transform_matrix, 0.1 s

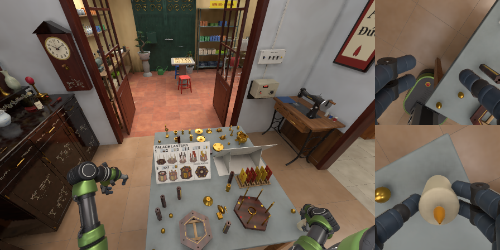R 357 -712 882, -6 -16 -98, -94 35 0, 30, tips 0 -24 145, 12 23 146, -12 23 146. L 550 304 1137, 15 8 -99, 47 -88 0, 46, tips 0 32 146, 12 -31 147, -12 -31 147. Base. Head -6 38. Camera 120 -11 1841, 78 -9 -61, -11 -99 0
right matrix: -0.346 -0.936 -0.063 0.357 -0.922 0.352 -0.162 -0.712 0.174 0.002 -0.985 0.882; gripper: 0.030; thumb: 0.000 -0.024 0.145; index: 0.012 0.023 0.146; middle: -0.012 0.023 0.146
left matrix: 0.869 0.472 0.147 0.550 0.465 -0.881 0.082 0.304 0.168 -0.003 -0.986 1.137; gripper: 0.046; thumb: 0.000 0.032 0.146; index: 0.012 -0.031 0.147; middle: -0.012 -0.031 0.147
base: 0.000 0.000 0.000
head: -0.110 0.660

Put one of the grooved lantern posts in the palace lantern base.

right matrix: -0.346 -0.936 -0.065 0.357 -0.922 0.352 -0.160 -0.712 0.173 0.004 -0.985 0.937; gripper: 0.015; thumb: 0.000 -0.012 0.141; index: 0.012 0.014 0.143; middle: -0.012 0.013 0.143
left matrix: 0.903 0.402 0.151 0.557 0.397 -0.916 0.063 0.247 0.163 0.003 -0.987 1.096
